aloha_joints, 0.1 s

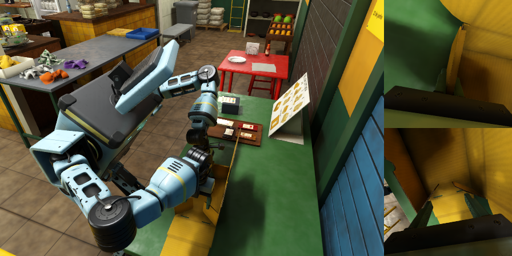R joints 132 34 -95 108 97 -87 -17, 485 -130 93, 0 0 -100, 100 -1 0, 77. L joints 145 22 -124 120 73 -63 103, 487 96 25, 36 4 -93, 3 -100 -2, 9. Torso joints 317. Base. Camera 643 -661 810, -26 78 -57, 94 33 1
[2.535, 0.384, -2.159, 2.089, 1.279, -1.099, 1.798, 0.08, 2.297, 0.600, -1.663, 1.881, 1.690, -1.527, -0.292, 0.70, 0.317, 0.000, 0.000, 0.000]

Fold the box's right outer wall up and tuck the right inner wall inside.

[2.536, 0.361, -2.160, 2.079, 1.287, -1.128, 1.801, 0.01, 2.337, 0.724, -1.649, 1.901, 1.774, -1.520, -0.213, 0.40, 0.316, 0.000, 0.000, 0.000]
